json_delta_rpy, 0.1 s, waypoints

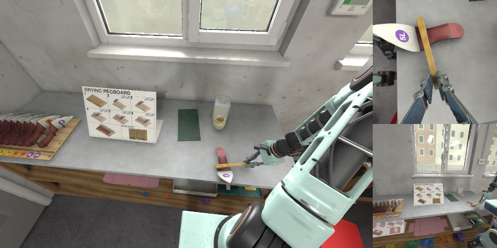R 391 -136 42, 13 34 -93, 97 16 19, 13. Base. Head 6 49. Camera -2 143 761, 66 7 -75, 10 -99 0

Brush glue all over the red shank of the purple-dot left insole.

{"arm": {"position": {"x": 4.8, "y": -34.5, "z": -1.4}, "rotation": {"roll": 1.0, "pitch": 0.2, "yaw": 0.5}, "grip": 0.07}, "base": {"forward": 0.0, "left": -0.3, "turn_left": 0.0}, "head": {"pan": -0.2, "tilt": -0.1}}
